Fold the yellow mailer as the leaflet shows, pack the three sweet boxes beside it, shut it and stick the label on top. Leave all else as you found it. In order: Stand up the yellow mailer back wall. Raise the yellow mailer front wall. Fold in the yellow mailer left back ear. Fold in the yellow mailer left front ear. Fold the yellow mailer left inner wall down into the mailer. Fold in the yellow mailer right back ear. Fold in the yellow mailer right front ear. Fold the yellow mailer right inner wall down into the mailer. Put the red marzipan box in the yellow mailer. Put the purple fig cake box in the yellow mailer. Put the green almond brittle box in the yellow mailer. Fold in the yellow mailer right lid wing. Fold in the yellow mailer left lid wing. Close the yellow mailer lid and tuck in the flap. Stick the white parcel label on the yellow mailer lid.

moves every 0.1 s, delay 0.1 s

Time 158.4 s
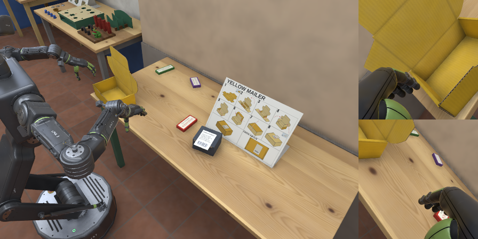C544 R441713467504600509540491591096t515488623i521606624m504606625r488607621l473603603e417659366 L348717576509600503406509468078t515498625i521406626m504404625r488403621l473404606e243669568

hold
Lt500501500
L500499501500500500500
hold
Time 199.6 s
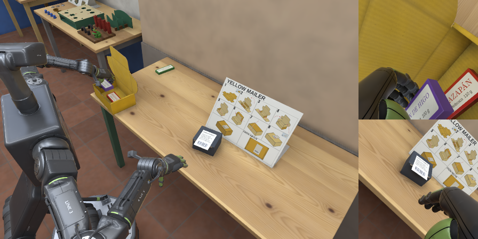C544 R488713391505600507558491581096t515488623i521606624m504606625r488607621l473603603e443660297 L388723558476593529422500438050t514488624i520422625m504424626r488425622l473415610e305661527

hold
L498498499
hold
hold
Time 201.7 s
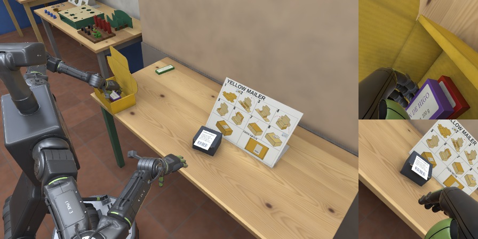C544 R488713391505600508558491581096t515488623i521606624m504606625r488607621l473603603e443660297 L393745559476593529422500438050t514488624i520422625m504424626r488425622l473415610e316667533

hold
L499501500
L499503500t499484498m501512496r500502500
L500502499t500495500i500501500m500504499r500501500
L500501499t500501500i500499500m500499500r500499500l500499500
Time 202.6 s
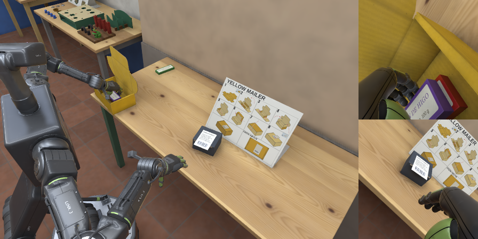C544 R488713391505600508558491581096t515488623i521606624m504606625r488607621l473603603e443660297 L393747559476593530422500438056t514492624i520419625m504421626r488421622l473411609e317667533

Lt501502500m500493499l500499500
Lm500499500
Lt500498500i500499500m500501500
L500496499
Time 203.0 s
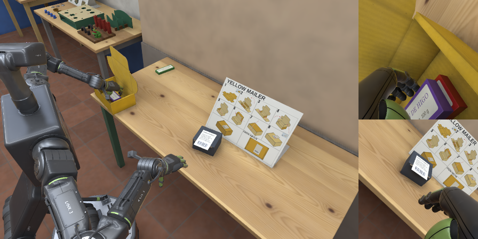C544 R488713391505600508558491581096t515488623i521606624m504606625r488607621l473603603e443660297 L393747559476593529422500438070t515496624i521412625m504410625r488411622l473409609e317667533

L499480499
L497463499
L496455498
L498457496500501500500
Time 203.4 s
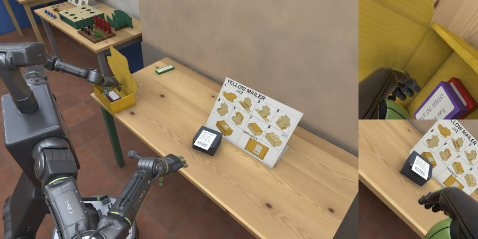C544 R488713391505600508558491581096t515488623i521606624m504606625r488607621l473603603e443660297 L392733558477593529422500438069t515495624i521411625m504411625r488411622l473409609e312664531

L504469486497505498500
L511483475494511497500
L514490471493513496500
L515490470493513495500
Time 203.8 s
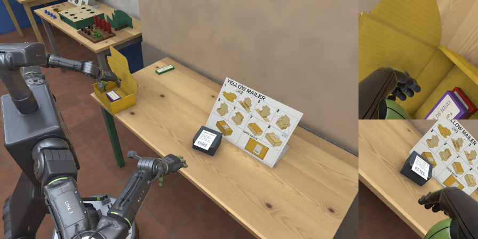C544 R487713391505600508558491581096t515488623i521606624m504606625r488607621l473603603e443660297 L396724551483595526415500447069t515495624i521411625m504411625r488411622l473409609e309662529

L514490470493513495500
L514490470492513495500
L514490470492514496500
L514490470493514496500
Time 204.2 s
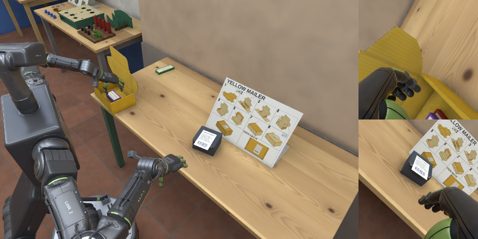C544 R488713391505600508558491581096t515488623i521606624m504606625r488607621l473603603e443660297 L403720537495598518406502465069t515495624i521411625m504411625r488411622l473409609e308662529

L514490471493513495500
L515490470492513495500
L515490470492513495500
L513491473493512496500
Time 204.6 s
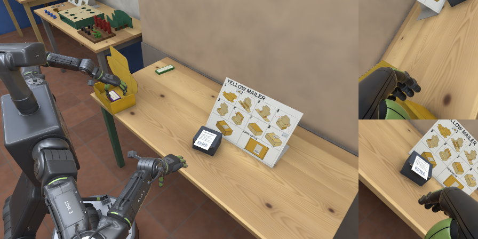C544 R488713391505600508558491581096t515488623i521606624m504606625r488607621l473603603e443660297 L410716524505600507401506484069t515495624i521411625m504411625r488411622l473409609e309662530

L508494484496508497500
L503498495
L500500499499500500500
hold
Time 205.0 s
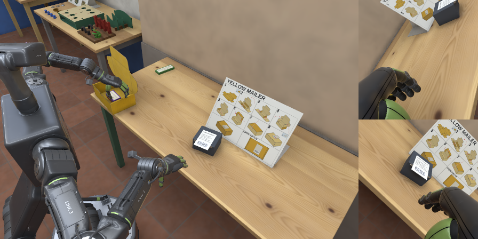C544 R488713391505600508558491581096t515488623i521606624m504606625r488607621l473603603e443660297 L413714518509600501401509493069t515495624i521411625m504411625r488411622l473409609e311662530

L499499500
hold
B502501505
B506502513
B510502522
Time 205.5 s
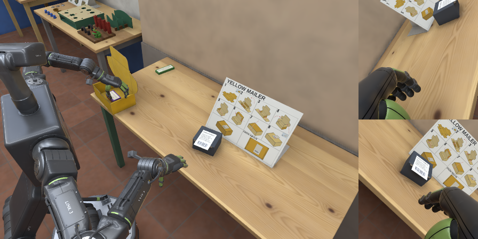C544 R488713392505600508558491581096t515488623i521606624m504606625r488607621l473603603e444660298 L413714518509600501401509492069t515495624i521411625m504411625r488411622l473409609e311662530

B514503531
B518505540
B522506547
B525507555
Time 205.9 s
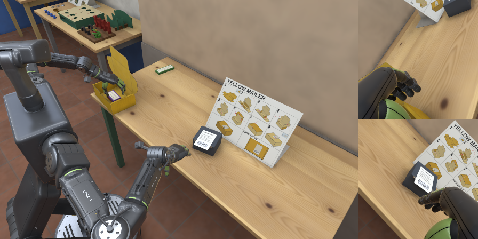C544 R493713407505600508550491586096t515488623i521606624m504606625r488607621l473603603e458660310 L407714526508600502402509483069t515495624i521411625m504411625r488411622l473409609e304662529

B527509562
B530510567
B532510571
B533510575
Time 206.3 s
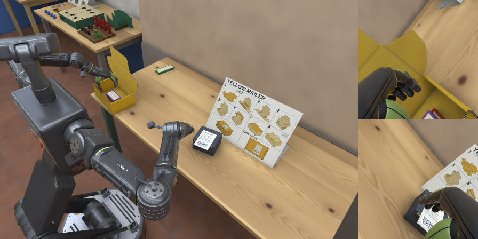C544 R499713445503600509531491595096t515488623i521606624m504606625r488607621l473603603e489660348 L390714543508600503408509463069t515495624i521411625m504411625r488411622l473409609e287662524

B534511578
B536511580
B536512580
B536512580
